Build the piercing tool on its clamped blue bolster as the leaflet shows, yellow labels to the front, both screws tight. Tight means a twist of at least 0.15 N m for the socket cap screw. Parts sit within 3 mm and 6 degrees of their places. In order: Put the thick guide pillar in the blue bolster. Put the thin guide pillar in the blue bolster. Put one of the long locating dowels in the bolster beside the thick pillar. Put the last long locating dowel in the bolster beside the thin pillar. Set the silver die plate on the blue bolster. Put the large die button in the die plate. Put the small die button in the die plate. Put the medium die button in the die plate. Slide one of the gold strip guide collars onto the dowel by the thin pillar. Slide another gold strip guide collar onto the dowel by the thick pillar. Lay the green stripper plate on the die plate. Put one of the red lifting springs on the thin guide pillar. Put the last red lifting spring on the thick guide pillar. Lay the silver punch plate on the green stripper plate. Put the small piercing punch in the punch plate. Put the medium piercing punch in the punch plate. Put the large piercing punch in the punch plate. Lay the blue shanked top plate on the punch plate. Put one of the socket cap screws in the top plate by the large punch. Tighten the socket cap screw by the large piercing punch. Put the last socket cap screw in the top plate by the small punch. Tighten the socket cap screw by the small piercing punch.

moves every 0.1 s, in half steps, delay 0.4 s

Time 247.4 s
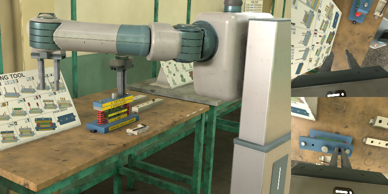C514 R473615696500600500563500578012e553546728 L404594626500600500598500481049e425530544

R503498501500650500500
R503498501500650500500
R503498501500650500500
R503498501500648500500
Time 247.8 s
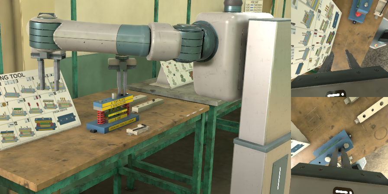C514 R473615696500600500600500509012e553547728 L404594626500600500598500481049e425530544

R503498501500648500500
R503498501500650500500
R503498501500650500500
R503498501500650500500e496524493
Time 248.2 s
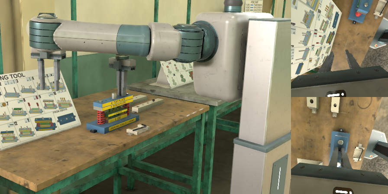C514 R473615696500600500574500433012e553549727 L404594626500600500598500481049e425530544

R503498501500650500500
R503498501500650500500
R503498501500650500500
R503498501500650500500
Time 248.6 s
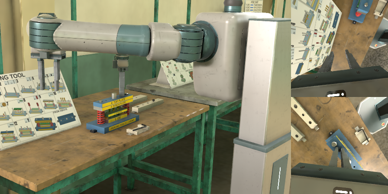C514 R473615696500600500501500400012e553551727 L404594626500600500598500481049e425530544

R503498501500650500500
R503498501500648500500
R503498501500646500500
R503498501500636500500
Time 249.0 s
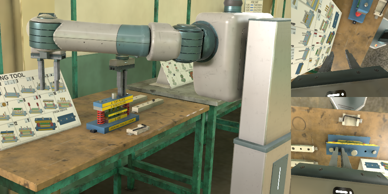C514 R473616696500600500428500431012e553555726 L404594626500600500598500481049e425530544

R503498501500618500500
R503498501500580500500
R503498501500544500500
hold
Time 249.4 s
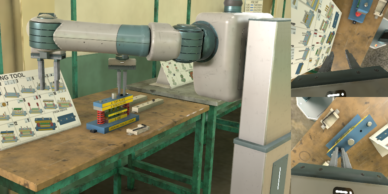C514 R473616696500600500400500505012e553558726 L404594626500600500598500481049e425530544

hold
hold
hold
R503498501500500500510
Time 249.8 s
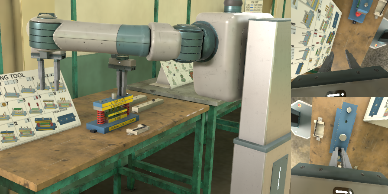C514 R473616696500600500416500554012e553560725 L404594626500600500598500481049e425530544

R503498501500500500507
hold
hold
R504498498500494500500
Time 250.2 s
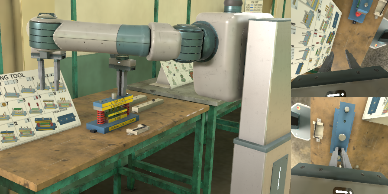C514 R473616696500600500418500557012e553560725 L404594626500600500598500481049e425530544

R504498498500464500500
R504498498500430500500
R503498501500394500500e497462508
R503498501500370500500
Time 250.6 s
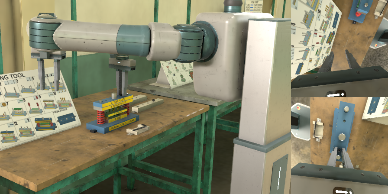C514 R473616697500600500418500557019e553560725 L404594627500600500598500481049e425530544

R503496501500356500500
R504498498498350501500
R504498498498348501500
R504498498500348500500
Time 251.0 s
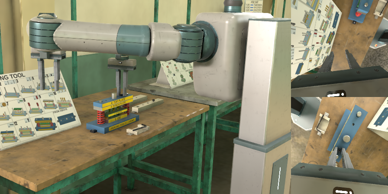C514 R473616697500600500402500521019e553558725 L404594626500600500598500481049e425530544

R504498500500348500500
R503496501500348500500
R503498501500348500500
R503498501500348500500
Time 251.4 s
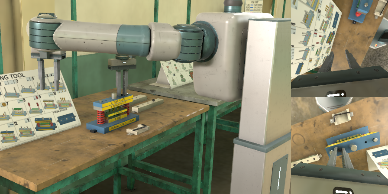C514 R473616696500600500418500443019e553553727 L404594626500600500598500481049e425530544

R503498501498346501500
R503498501498346501500
R503498501498348501500
R504498498500348500500
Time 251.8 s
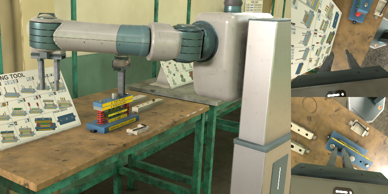C514 R473616697500600500487500401019e553550727 L404594626500600500598500481049e425530544

R504498498500348500500
R504498498500346500500
R503498501500346500500
R503496501498348501500
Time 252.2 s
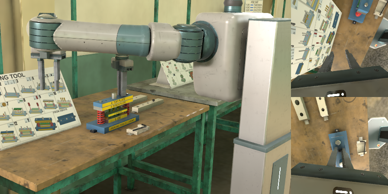C514 R473616697500600500565500424019e553548727 L404594626500600500598500481049e425530544

R503498501498348501500
R503498501500348500500
R504498500500350500500
R504498498501360502500
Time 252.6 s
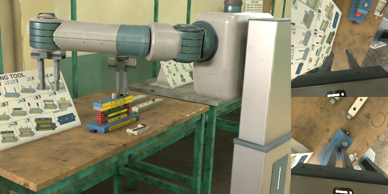C514 R473616696500600500600500498019e553547728 L404594626500600500598500481049e425530544

R504498498500376500500
R502498499500414500500
R503498501500452500500
hold
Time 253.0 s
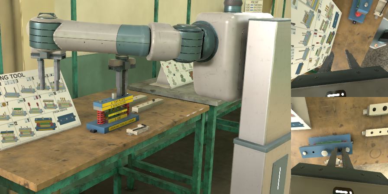C514 R473615697500600500569500572019e553545728 L404594626500600500598500481049e425530544

hold
hold
hold
hold
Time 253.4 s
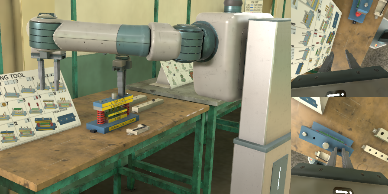C514 R473616696500600500530500596019e553544728 L404594626500600500598500481049e425530544

R502498499500500500481
hold
R503498501
hold
R503498501500518500500
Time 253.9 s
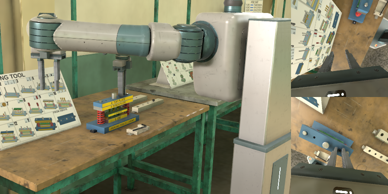C514 R473616697500600500528500596015e553544728 L404594626500600500598500481049e425530544

R503498501500550500500
R503498501500586500500
R503498501500618500500
R503498501500636500500
R503498501500648500500
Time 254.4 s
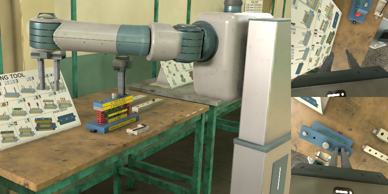C514 R473616696500600500533500595012e553544728 L404594626500600500598500481049e425530544

R503498501500652500500
R503498501500654500500
R503498501500652500500
R503498501500652500500
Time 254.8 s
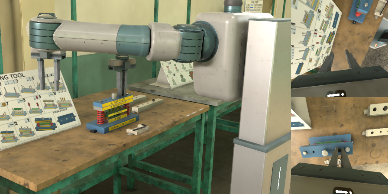C514 R473616696500600500582500558012e553545728 L404594626500600500598500481049e425530544

R503498501500654500500
R504498500500654500500
R504498500499654498500
R504498500499654498500
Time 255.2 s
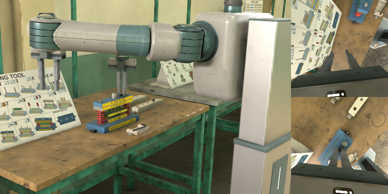C514 R473616696500600500597500478012e553547728 L404594626500600500598500481049e425530544

R504498500499654498500
R504498500500654500500
R504498500500654500500
R504498500500654500500
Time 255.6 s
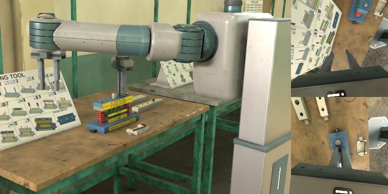C514 R473616696500600500548500412012e553549728 L404594626500600500598500481049e425530544

R504498500500652500500
R504498500500652500500
R504498500500652500500
R504498500500654500500
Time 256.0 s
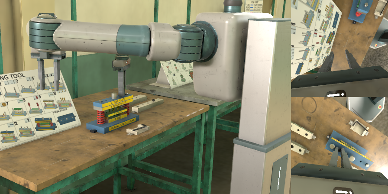C514 R473616696500600500466500406012e553551727 L404594626500600500598500481049e425530544

R504498500500646500500
R504498500500634500500
R503498501500602500500
R503498501500564500500
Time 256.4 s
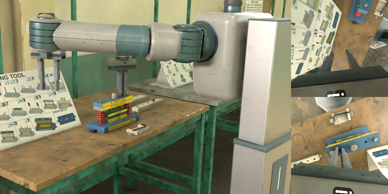C514 R473616697500600500407500462012e553553727 L404594626500600500598500481049e425530544

hold
R504498498
hold
hold
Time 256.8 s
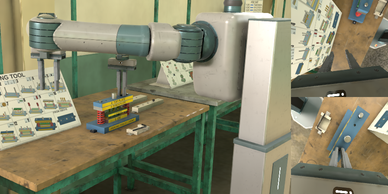C514 R473616697500600500404500529012e553556726 L404594626500600500598500481049e425530544

hold
R504498498498500501525
hold
hold
hold
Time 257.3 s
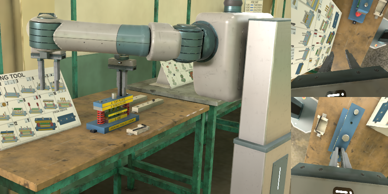C514 R473616697500600500407500537012e553556726 L404594627500600500598500481049e425530544

R503490501
R503476501
R506456508500494500500
R514440522500482500500
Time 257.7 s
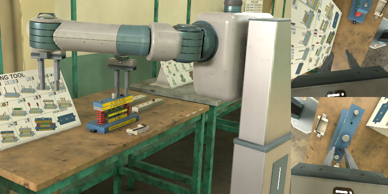C514 R474616696500600500407500537037e553557726 L404594626500600500598500481049e425530544

R526440545500462500500
R539458570500442500500
R548482588500428500500
R552504597500420500500
